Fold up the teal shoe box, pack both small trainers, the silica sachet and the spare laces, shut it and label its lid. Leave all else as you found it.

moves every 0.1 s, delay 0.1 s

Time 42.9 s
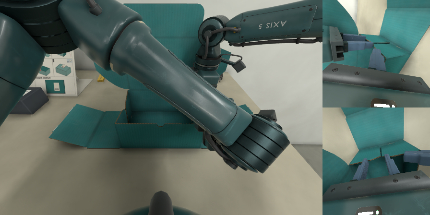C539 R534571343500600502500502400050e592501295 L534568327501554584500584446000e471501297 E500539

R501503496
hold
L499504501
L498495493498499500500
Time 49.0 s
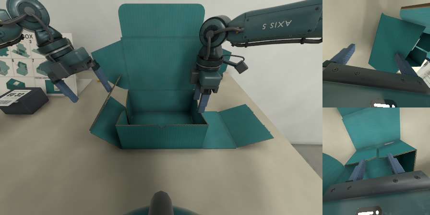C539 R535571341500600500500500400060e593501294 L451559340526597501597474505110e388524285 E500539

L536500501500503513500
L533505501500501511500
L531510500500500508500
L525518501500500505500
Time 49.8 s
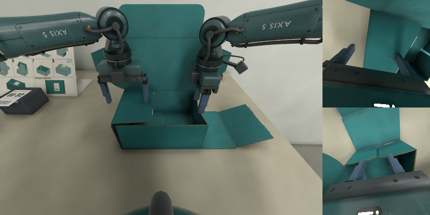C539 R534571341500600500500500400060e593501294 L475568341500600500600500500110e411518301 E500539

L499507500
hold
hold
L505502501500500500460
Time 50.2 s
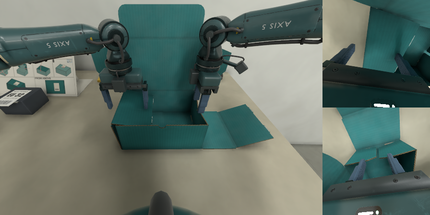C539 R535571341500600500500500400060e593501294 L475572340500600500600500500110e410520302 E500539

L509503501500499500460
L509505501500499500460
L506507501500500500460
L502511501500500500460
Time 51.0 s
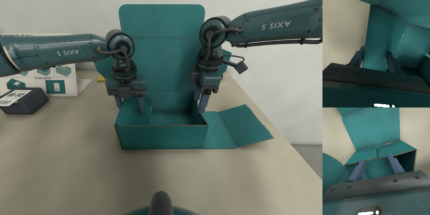C539 R535571341500600500500500400060e593501295 L476578341499600500600501501053e412522303 E500539

L495515500500500499490
L494512500500500500490
L492509501500500500460
L491507501
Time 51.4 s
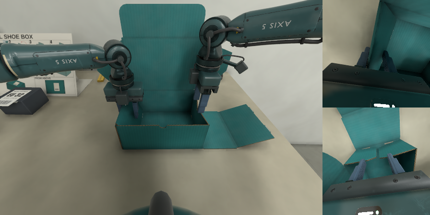C539 R534571341500600500500500400059e593501294 L474584341500600500600500502034e409524302 E500539

hold
hold
hold
hold
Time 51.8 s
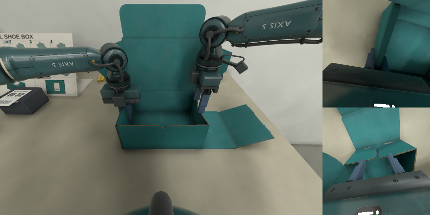C539 R535571341500600500500500400060e593501295 L471585341500600500600500502009e408525302 E500539

R500501501 L501500501500500500500
hold
R500501501
hold
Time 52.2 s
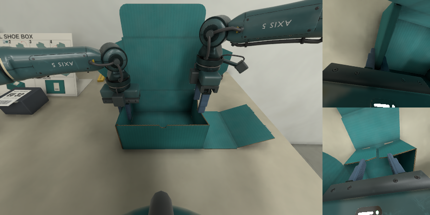C539 R535571341500600500500500400060e593501294 L471585341499600500600501502008e407525301 E500539

hold
hold
hold
L501507500500500500506
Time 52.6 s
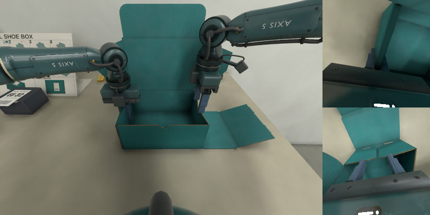C539 R535571341500600500500500400060e593501294 L471585341499600500600501502008e407525301 E500539

L500514500
L500520500
L500523500499500500506
L501523500
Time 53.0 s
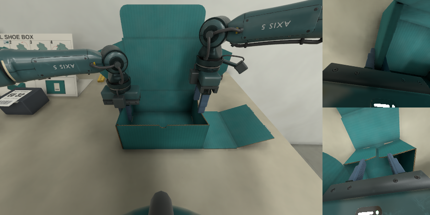C539 R534571341500600500500500400060e593501295 L471587341499600501600501501009e407526302 E500539

L501523499
L501524499
L501528499
hold
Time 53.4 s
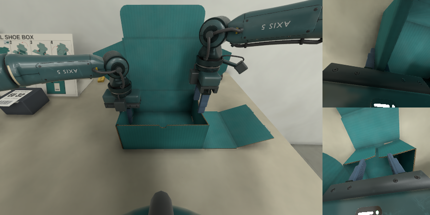C539 R535571341500600500500500400060e593502295 L471590341499600500600501502009e408528303 E500539

L501526500
hold
hold
L501515500500500499490
L501507499
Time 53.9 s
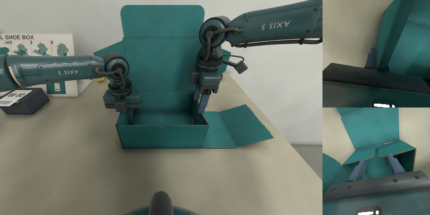C539 R535571341500600500500500400060e593502295 L471591342499600500600501502009e408528303 E500539

L501505499
L501504500
R501502501
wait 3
R502490500500499500460
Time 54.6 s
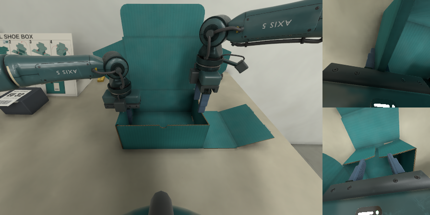C539 R535571341500600500500500400060e593501294 L471591341499600500600501502009e407528302 E500539

R506480497500497501460
R522483487501487502460
R541494477502477503460
R556503469503469504460e561519459
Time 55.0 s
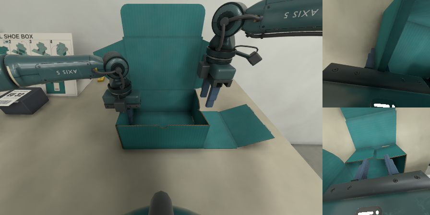C539 R541565337498600501514501401038e598500290 L471591341499600500600501502009e407528302 E500539

R563510466503464504467e563529450
R566513475504462504500e556539450
R567512491505461504500e542542457
R566512513505462503500
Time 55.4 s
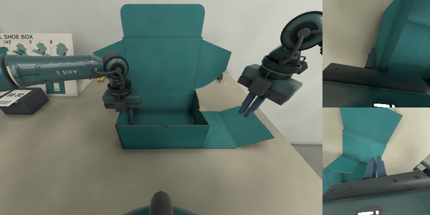C539 R568568325489599504562510422002e624513271 L471591341500600500600500502009e407528302 E500539

R564512530506464503500
R559515535506467502500
R551518531506471502500
R533526522504480501500 L500504500500500500500
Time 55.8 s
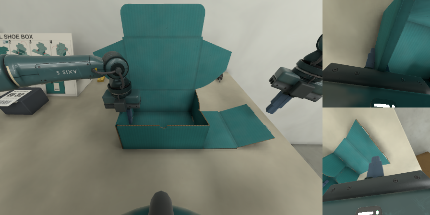C539 R594574336482598505591519464000e631525263 L471591341500600500600500502009e407528302 E500539

R514534512502490500500
R502536506501496499500
R498533503
R498520501
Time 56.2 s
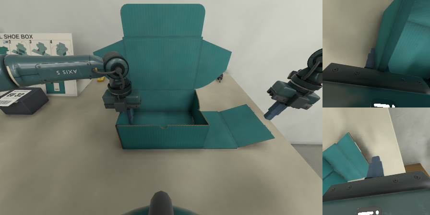C539 R600587341480598504595520478000e631529266 L471591341499600500600501502009e407528302 E500539

R499507501
hold
hold
R499503499500500502540
R497504497501500505540
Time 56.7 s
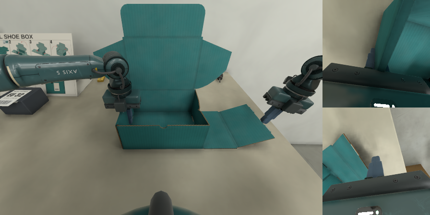C539 R599591341480598505595520478000e631530266 L471591341499600500600501502009e407528302 E500539

R495501497502500507540
R493496498502500509540
R493491499502500512540
R492487499503500513540
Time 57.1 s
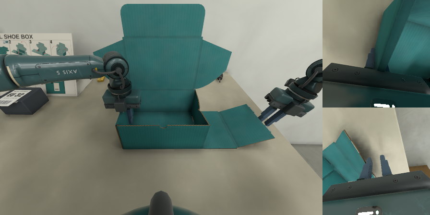C539 R598591340471595507593530478026e633532263 L471591341499600500600501502009e407528302 E500539

R484481498503500513540
R478474498503500512540
R474471498502500509540
R470470499501499506540
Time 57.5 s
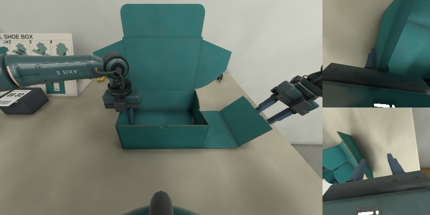C539 R591582339453588511585548480063e634534259 L471591341499600500600501502009e407528302 E500539

R467471499500497502538
R467474500500495498500e492483516
R466478501499493493500
R464480502498492489500
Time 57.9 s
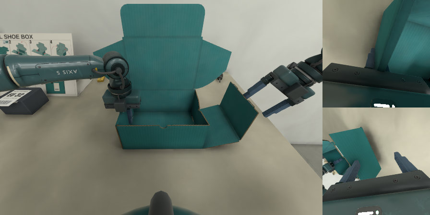C539 R578570339450586510584551484099e632530263 L471591341499600500600501502009e407528302 E500539

R461481502498492486500
R459483502498492484500
R457486503499492483500e463467535
R456489503499492483500e458467533
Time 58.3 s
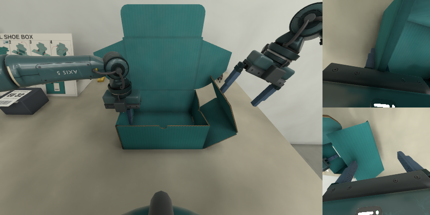C539 R561562339467595503594533493110e623518277 L471591341499600500600501501009e407528302 E500539

R459494502499494485500e459473528
R463499501500497487500
R467504500500499489500
R469509500500499491500
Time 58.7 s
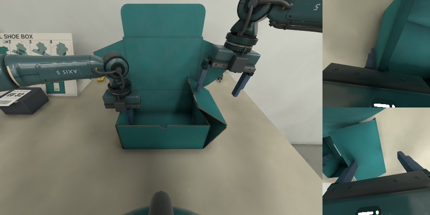C539 R544558340490600500599510501110e605506289 L471591341499600500600501501009e407528302 E500539

R474518500500499495500
R480525501500500497500
R491528501
R499527501e500507504
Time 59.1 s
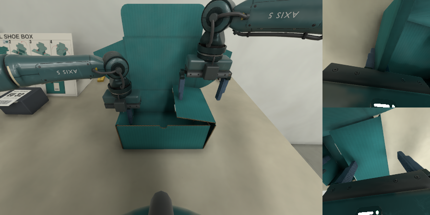C539 R532565340500600500600500502110e594505296 L471591341499600500600501501009e407528302 E500539

R502517500
R501506500
hold
hold
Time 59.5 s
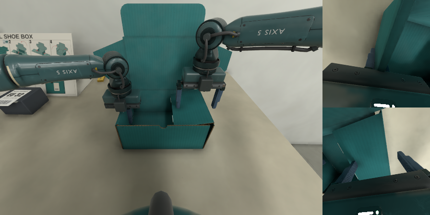C539 R532572340500600500600500501110e594507297 L471590341499600500600501501009e407528302 E500539

R497501500500501500460
R494503501500501500460
R493505501500501500460
R494507501500500500460
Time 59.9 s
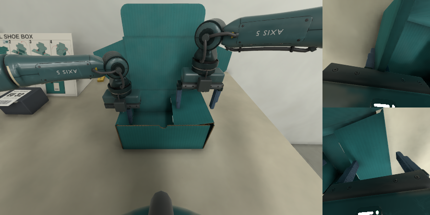C539 R531573340499600500600501501098e593507298 L471590341499600500600501501009e407528302 E500539

R498511501500500500460
R502515501500500500460
R506517500500500500460
R507516500500500500460
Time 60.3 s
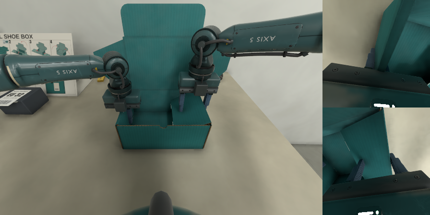C539 R530577340500600500600500500063e593509299 L471590341499600500600501501009e407528302 E500539

R506516500500500500460
R505515500500500500490
R505513500499500501490
R506512500499500501490
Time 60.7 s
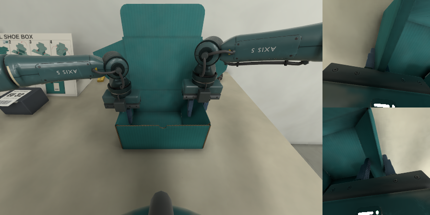C539 R533582340500600501600500500034e595511299 L471591341499600500600501501009e407528302 E500539

R509508501500501500466
R508506501
R505504501
R503503501e502498498
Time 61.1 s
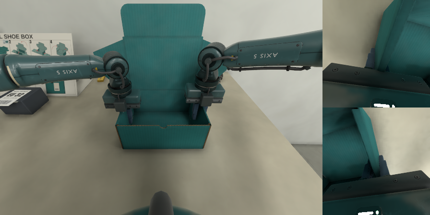C539 R536585340500600500600500500012e597513299 L471590341499600500600501501009e407528302 E500539

hold
hold
hold
hold
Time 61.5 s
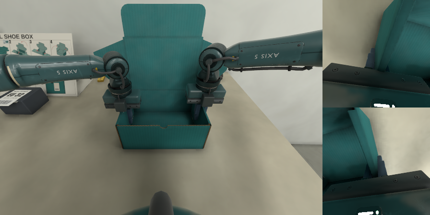C539 R537586340500600500600500501008e597512298 L471591341500600500600500501009e407528302 E500539

hold
hold
hold
hold
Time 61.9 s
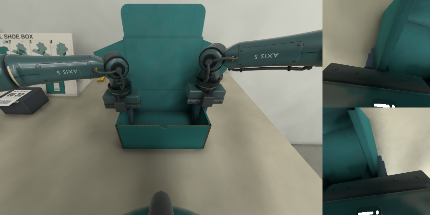C539 R537586340501600500600499501008e597512298 L471591341500600500600500501009e407528302 E500539

R501509501500501501506
R500515501
R500519501500501501506
R500522500
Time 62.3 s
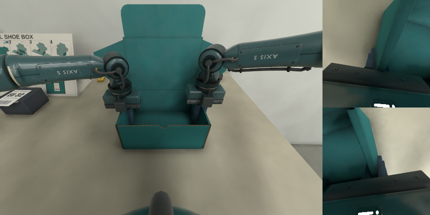C539 R537586340501600500600499501009e597513299 L471591341499600500600501502009e407528303 E500539

R500521500499501501506
R500520500
R500523500
R500526500
